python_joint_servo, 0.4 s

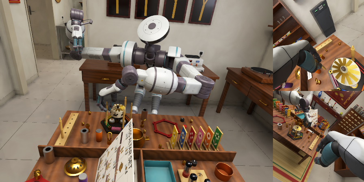R joints 9 80 82 125 108 -102 13, 422 -477 1154, 0 0 -100, 94 34 0, 24, tips 21 35 153, 30 80 155, 6 81 154. L joints 125 24 -80 95 93 -63 -8, 732 -146 925, 1 0 -100, -21 98 0, 1, tips 23 -49 152, 30 -72 153, 6 -68 150. Torso joints 276. Base. Camera 1547 155 1475, -88 -15 -44, -21 97 8
right.servo_j([0.151, 1.392, 1.429, 2.182, 1.879, -1.786, 0.226])
right.gripper.move(0.024)
right.move_thumb(0.021, 0.035, 0.153)
right.move_index(0.030, 0.080, 0.155)
right.move_middle(0.006, 0.081, 0.154)
left.servo_j([2.175, 0.412, -1.395, 1.657, 1.631, -1.097, -0.133])
left.gripper.move(0.001)
left.move_thumb(0.023, -0.049, 0.152)
left.move_index(0.030, -0.072, 0.153)
left.move_middle(0.006, -0.068, 0.150)
torso.move(0.276)
base.move(0.000, 0.000, 0.000)

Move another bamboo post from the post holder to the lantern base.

right.servo_j([0.167, 1.400, 1.432, 2.174, 1.887, -1.796, 0.230])
right.move_thumb(0.022, 0.035, 0.153)
right.move_index(0.030, 0.080, 0.154)
left.servo_j([2.152, 0.438, -1.381, 1.666, 1.681, -1.116, -0.141])
left.gripper.move(0.000)
left.move_thumb(0.022, -0.056, 0.151)
left.move_index(0.029, -0.067, 0.151)
left.move_middle(0.006, -0.065, 0.149)
torso.move(0.269)
